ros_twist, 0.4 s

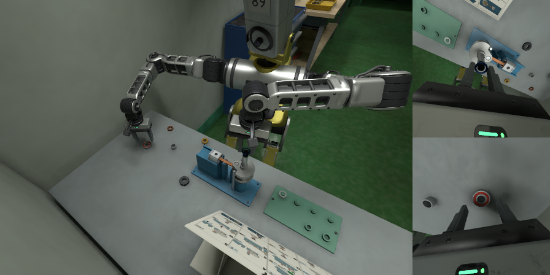R 331 -489 56, 0 0 -100, 40 -92 0, 63. L 389 22 263, 0 0 -100, 5 -100 0, 29. Base. Camera 786 74 764, -60 -29 -75, -38 92 -5

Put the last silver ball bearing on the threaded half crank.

right_twist: {linear: {x: 0.000, y: 0.000, z: -0.057}, angular: {x: 0.00, y: 0.00, z: 0.00}}
right_gripper: {position: 0.063}
left_twist: {linear: {x: 0.000, y: 0.001, z: -0.083}, angular: {x: 0.00, y: 0.00, z: 0.00}}
left_gripper: {position: 0.024}
cmd_vel: {linear: {x: 0.000, y: 0.000}, angular: {z: 0.000}}
